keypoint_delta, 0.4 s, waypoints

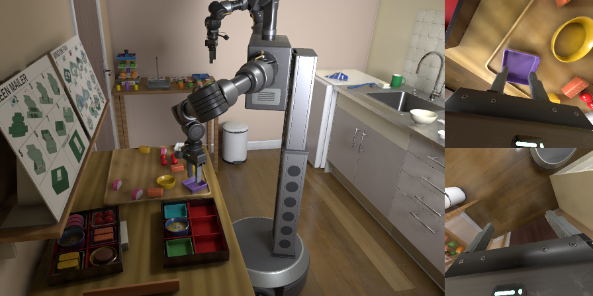R -51 405 2069, 0 100 0, -11 0 -99, 110. L -101 697 1177, 0 100 0, -65 0 76, 43. Base. Camera 753, 1 43 90, 100 -2 0

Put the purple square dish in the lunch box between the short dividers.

R500500500 L500528499500500500501500501
